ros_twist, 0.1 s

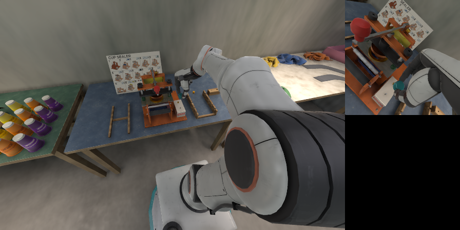R 536 -58 200, 1 1 -100, 97 24 1, 13, tips 21 42 176, 22 88 178, 9 64 89, -15 61 79, -31 59 72. Base. Head -15 50. Camera 15 136 658, 62 -17 -77, -26 -97 0

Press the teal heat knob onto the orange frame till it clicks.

twist: {linear: {x: -0.001, y: -0.005, z: -0.191}, angular: {x: 0.03, y: -0.03, z: 0.03}}
gripper: {position: 0.000}
thumb: {thumb_x: 0.000, thumb_y: 0.000, thumb_z: 0.000}
index: {index_x: 0.000, index_y: 0.000, index_z: 0.000}
middle: {middle_x: 0.000, middle_y: 0.000, middle_z: 0.000}
ring: {ring_x: 0.000, ring_y: 0.000, ring_z: 0.000}
little: {little_x: 0.000, little_y: 0.000, little_z: 0.000}
cmd_vel: {linear: {x: 0.000, y: 0.000}, angular: {z: 0.00}}
head: {pan: 0.00, tilt: 0.00}
